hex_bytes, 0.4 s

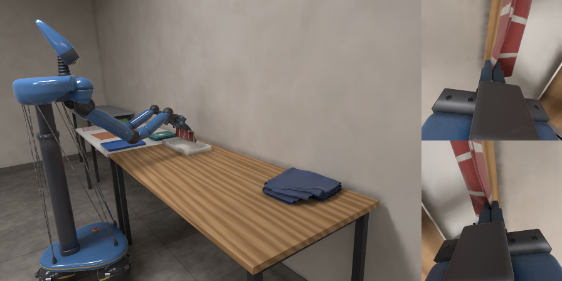R -199 455 2216, 55 66 51, 54 -75 39, 6. L -304 455 2376, 68 66 31, -57 75 -34, 6. Base. Camera 628, -1 24 97, 100 5 0

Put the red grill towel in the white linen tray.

7E49389818297FF806ED67B26C79777D77FE7FBED3800800800
